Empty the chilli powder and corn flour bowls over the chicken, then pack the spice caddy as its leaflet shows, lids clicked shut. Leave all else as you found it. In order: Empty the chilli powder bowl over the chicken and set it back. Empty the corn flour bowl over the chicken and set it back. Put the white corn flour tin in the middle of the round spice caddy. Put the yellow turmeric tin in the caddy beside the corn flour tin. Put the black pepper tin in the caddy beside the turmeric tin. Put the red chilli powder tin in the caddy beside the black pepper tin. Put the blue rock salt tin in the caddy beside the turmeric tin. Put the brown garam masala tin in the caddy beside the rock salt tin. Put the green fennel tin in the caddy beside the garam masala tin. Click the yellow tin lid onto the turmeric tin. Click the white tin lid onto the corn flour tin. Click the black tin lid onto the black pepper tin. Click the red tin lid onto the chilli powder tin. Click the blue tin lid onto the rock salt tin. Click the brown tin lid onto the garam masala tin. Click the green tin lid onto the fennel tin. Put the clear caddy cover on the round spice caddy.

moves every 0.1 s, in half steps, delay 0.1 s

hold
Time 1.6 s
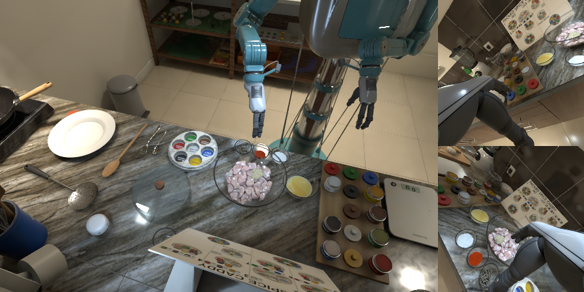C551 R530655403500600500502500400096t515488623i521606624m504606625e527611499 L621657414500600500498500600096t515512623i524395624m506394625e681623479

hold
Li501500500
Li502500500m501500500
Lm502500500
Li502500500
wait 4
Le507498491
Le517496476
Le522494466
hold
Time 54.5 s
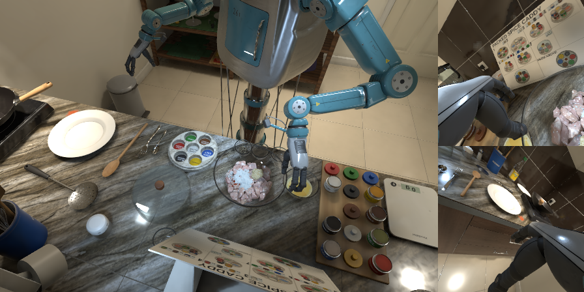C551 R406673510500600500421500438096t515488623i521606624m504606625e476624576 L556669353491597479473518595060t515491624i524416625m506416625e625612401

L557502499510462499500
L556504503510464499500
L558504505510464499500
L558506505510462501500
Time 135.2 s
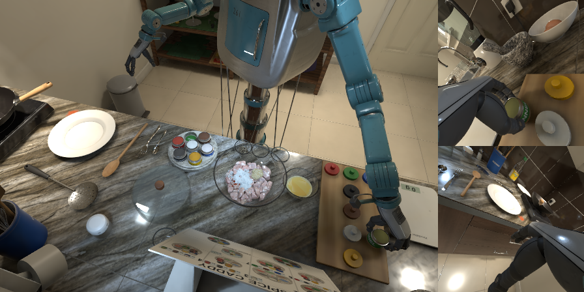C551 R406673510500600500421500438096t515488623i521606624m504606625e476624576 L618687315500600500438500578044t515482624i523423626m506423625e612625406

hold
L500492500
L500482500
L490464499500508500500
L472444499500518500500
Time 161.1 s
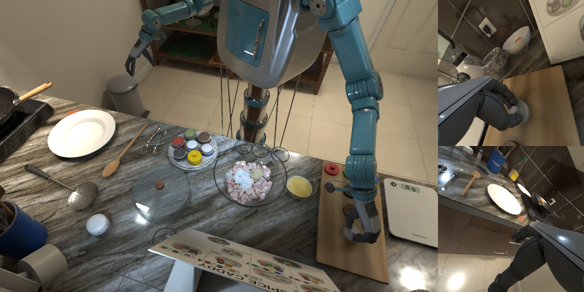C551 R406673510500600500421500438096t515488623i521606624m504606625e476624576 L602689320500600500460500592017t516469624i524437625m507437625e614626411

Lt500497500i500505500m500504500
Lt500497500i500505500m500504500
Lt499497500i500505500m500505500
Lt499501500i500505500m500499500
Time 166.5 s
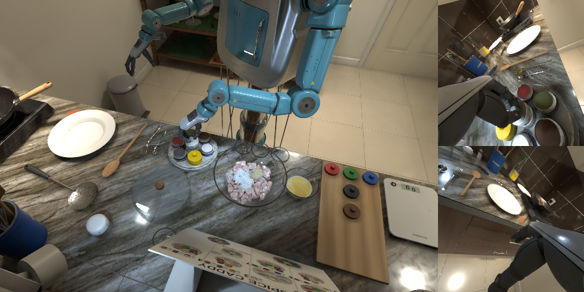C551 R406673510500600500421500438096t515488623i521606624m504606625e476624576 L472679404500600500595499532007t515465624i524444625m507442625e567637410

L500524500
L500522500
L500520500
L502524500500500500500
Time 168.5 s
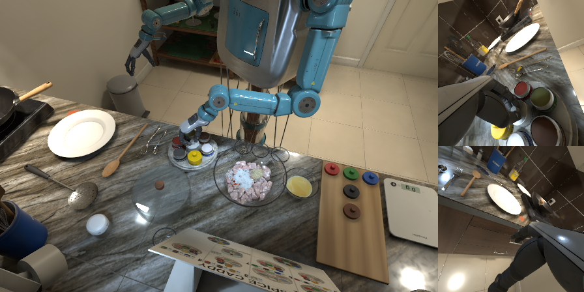C551 R406673510500600500421500438096t515488623i521606624m504606625e476624576 L472681404500600500595500532010t515467624i524443625m506441625e568638411

Lt500502500i500498500m500498500
Lt500505500i500493500m500495500
Lt500503500m500496500
hold
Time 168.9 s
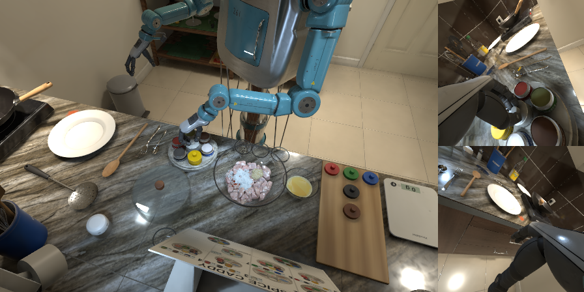C551 R406673510500600500421500438096t515488623i521606624m504606625e476624576 L472681404500600500595500532018t515471624i524438625m506436625e568638411

hold
Li500499500
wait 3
L500484500
L500466500
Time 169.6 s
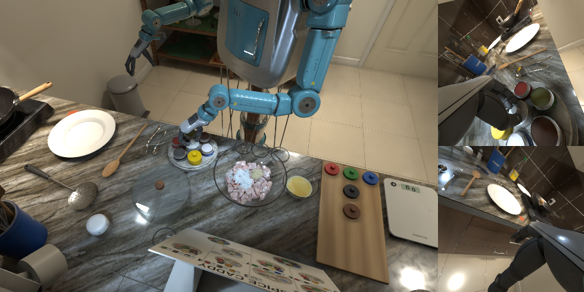C551 R406673510500600500421500438096t515488623i521606624m504606625e476624576 L472680404500600500595500532020t515471624i524436625m506435625e568638410

L500450500
L500444500
L500450500
L498464500
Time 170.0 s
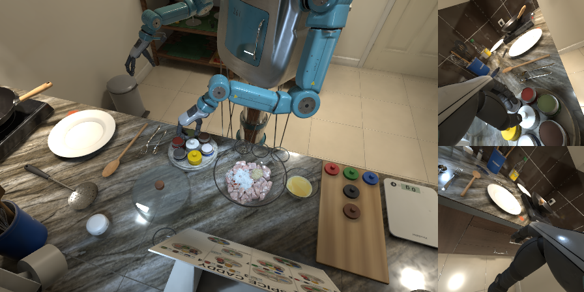C551 R406673510500600500421500438096t515488623i521606624m504606625e476624576 L472669404500600500595500532020t515471624i524436625m506435625e566637408

L500482500
L500494500
hold
hold
B500496500
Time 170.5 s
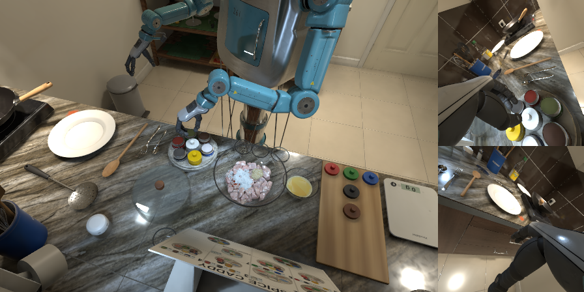C551 R406673510500600500421500438096t515488623i521606624m504606625e476624576 L472667404500600500595500532020t515471624i524436625m506435625e566636408

B500486500
B501471501
B502457501
B502448501
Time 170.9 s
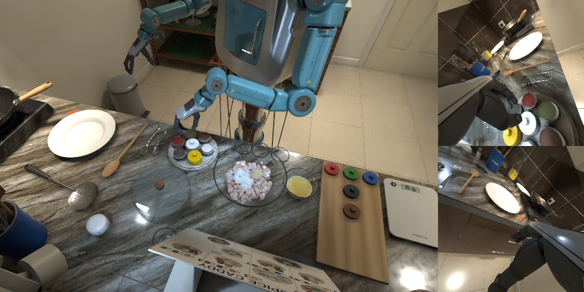C551 R401673516500600500421500438096t515488623i521606624m504606625e469624585 L467667410500600500595500532020t515471624i524436625m506435625e558636417

B502444501
B502445501
B502451501
B502460500
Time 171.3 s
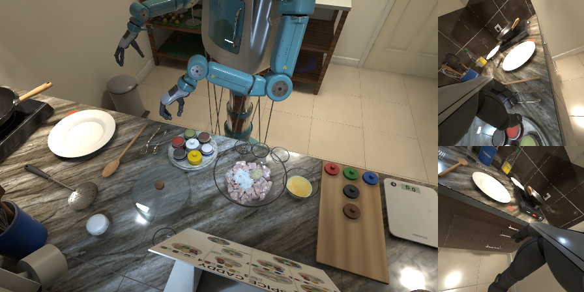C551 R384673535500600500422500438096t515488623i521606624m504606625e453624603 L451667429500600500595500532020t515471624i524436625m506435625e543636435

B501473500
B501488500
hold
hold
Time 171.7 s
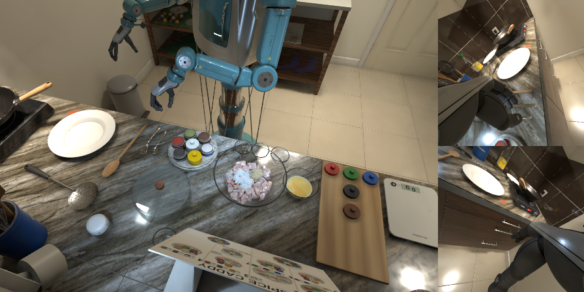C551 R377673543500600500422500438096t515488623i521606624m504606625e448624608 L444667437500600500595500533020t515471624i524436625m506435625e538636441

hold
hold
hold
hold
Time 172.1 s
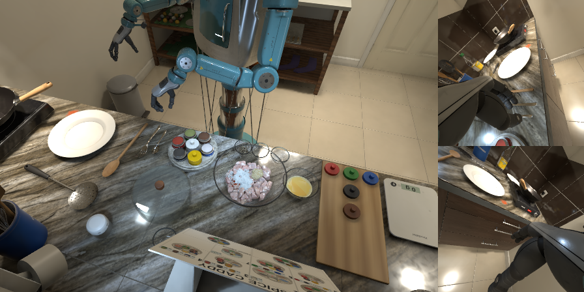C551 R378673542500600500422500438096t515488623i521606624m504606625e448624608 L445667436500600500595500532020t515471624i524436625m506435625e538636440

hold
L516500482500494500500t500501500i499499500m500499500
L533502460500488500500
L552502438500480500500
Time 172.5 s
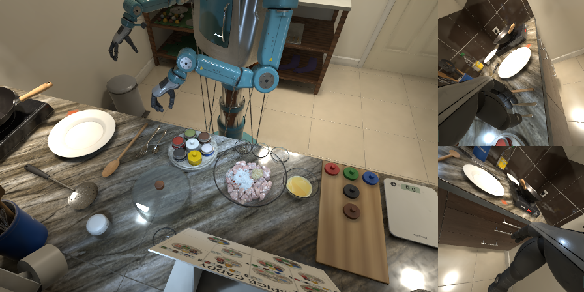C551 R378673542500600500422500438096t515488623i521606624m504606625e448624608 L447667434500600500594500535021t515471624i524435625m506435625e541636439

L565502423500474500500
L574504418500470500500
L574504420500468500500
L576504422500468500500
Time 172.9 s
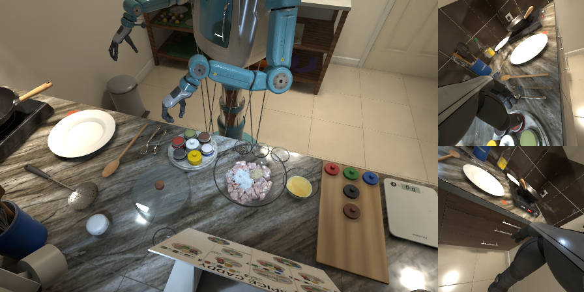C551 R378673542500600500422500438096t515488623i521606624m504606625e448624608 L461668418500600500585500552022t515472624i523435625m506435625e554635437

L580502423500468498500
L581502425498466498500
L581502427498464500500
L585504429500464500500
